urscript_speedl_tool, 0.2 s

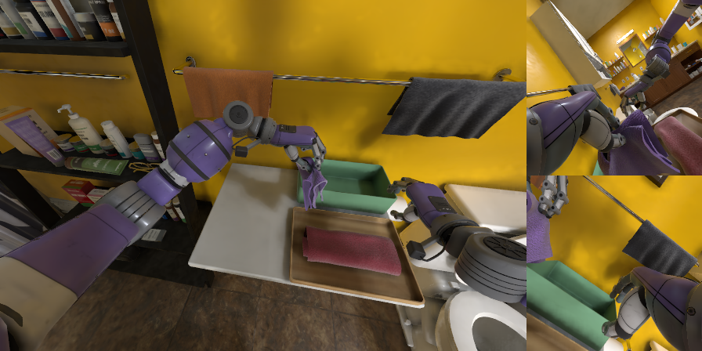R 350 377 283, 8 84 54, 13 -55 83, 44, tips 15 17 124, 24 76 125, 6 77 125, -10 40 66. L 132 303 345, 54 84 -7, -83 55 10, 5, tips 20 -34 125, 24 -54 126, 6 -53 125, -10 -43 56. Base. Head 9 45. Camera 534, 0 70 71, 100 0 0

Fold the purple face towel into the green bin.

speedl(in_tool([0.000, 0.000, 0.000, 0.00, 0.00, 0.00]), a=5) # right
rq_move(138) # right
set_thumb([0.000, 0.000, 0.000]) # right
set_index([0.000, 0.000, 0.000]) # right
set_middle([0.000, 0.000, 0.000]) # right
set_ring([0.000, 0.000, 0.000]) # right
speedl(in_tool([-0.001, 0.002, 0.000, 0.00, 0.00, 0.00]), a=5) # left
rq_move(255) # left
set_thumb([0.000, 0.000, 0.000]) # left
set_index([0.000, 0.000, 0.000]) # left
set_middle([0.000, 0.000, 0.000]) # left
set_ring([0.000, 0.000, 0.000]) # left
set_base([0.017, -0.026, 0.00])
set_head([0.00, 0.00])
